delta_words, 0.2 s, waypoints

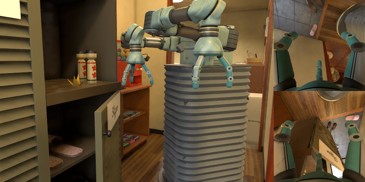R -6 116 1116, 0 100 0, 28 0 -96, 142, tips 0 -82 147, 71 41 147, -71 41 147. L 232 81 742, -1 100 0, -31 0 95, 127, tips 0 72 147, 62 -36 147, -62 -36 147. Camera 993, 0 14 99, 100 0 0

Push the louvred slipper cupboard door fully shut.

R right 3 up 2 away 5 tipaway 0 L left 15 up 1 near 8 tipaway 1 ccw 7 tipleft 2 close 17t500493500i491505500m510505500
